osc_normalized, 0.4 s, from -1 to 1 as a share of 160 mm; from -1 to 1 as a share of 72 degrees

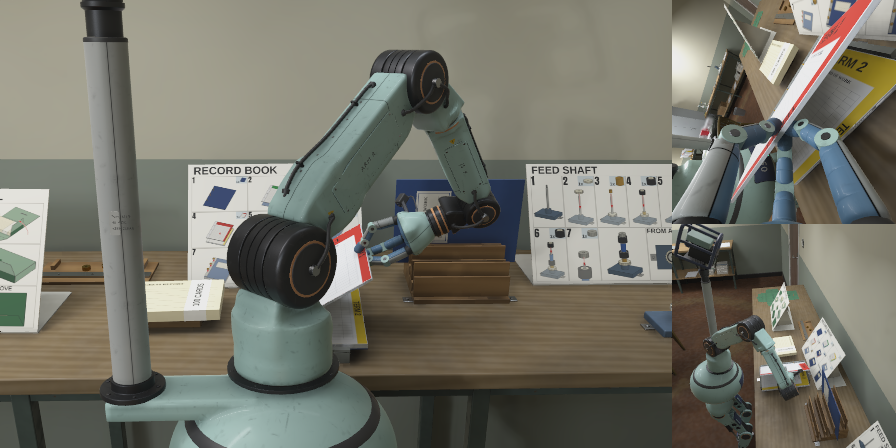R 369 -152 164, 3 90 -43, 1 -43 -90, 0, tips 0 -11 146, 5 4 146, -5 4 145. Base. Camera -890 -33 683, 94 -5 -34, -5 -100 1

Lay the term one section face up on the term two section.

[0.003, 0.205, -0.054, 0.001, -0.004, -0.005, 0.51, 0.000, 0.000, 0.000, 0.000, 0.000, 0.000, 0.000, 0.000, 0.000, 0.000, 0.000, 0.000]
